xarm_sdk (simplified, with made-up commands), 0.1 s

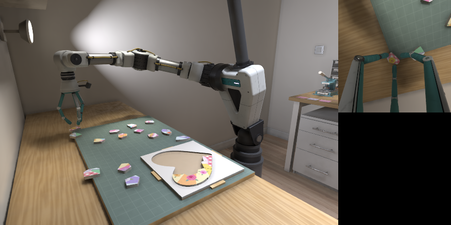R 784 -336 861, -1 1 -100, 67 74 0, 40, tips 0 -27 200, 23 13 199, -23 13 199. Base. Camera 770 707 1169, -40 -87 -28, -90 43 -3
arm.set_servo_cartesian([784.4, -336.4, 860.6, 179.9, -0.6, 138.1])
arm.set_gripper_position(193)
arm.move_thumb(0.0, -26.8, 199.8)
arm.move_index(22.5, 12.8, 199.2)
arm.move_middle(-22.7, 12.6, 199.0)
base.move(0.0, 0.0, 0.0)

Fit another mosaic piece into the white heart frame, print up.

arm.set_servo_cartesian([794.4, -344.7, 858.0, 179.6, -0.3, 137.6])
arm.move_thumb(0.0, -26.7, 199.8)
arm.move_index(21.9, 12.7, 199.3)
arm.move_middle(-22.5, 12.6, 198.9)
base.move(0.1, 0.0, 0.0)
